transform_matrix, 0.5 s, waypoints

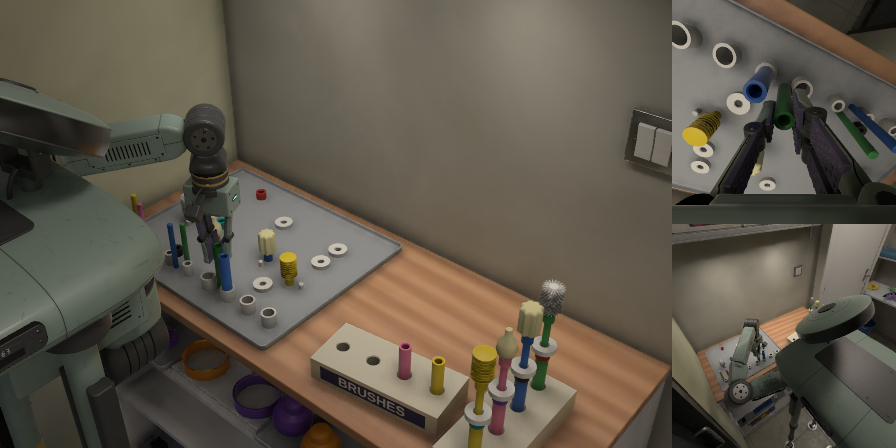R 522 122 88, 0 0 -100, -41 91 0, 17. Base. Camera -240 -874 993, 60 56 -57, 67 -74 -2
matrix: -0.914 -0.406 -0.003 0.522 -0.406 0.914 -0.001 0.122 0.003 0.000 -1.000 0.088; gripper: 0.017
base: 0.000 0.000 0.000

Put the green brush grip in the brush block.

matrix: -0.914 -0.406 -0.002 0.522 -0.406 0.914 -0.002 0.122 0.003 -0.001 -1.000 0.118; gripper: 0.000
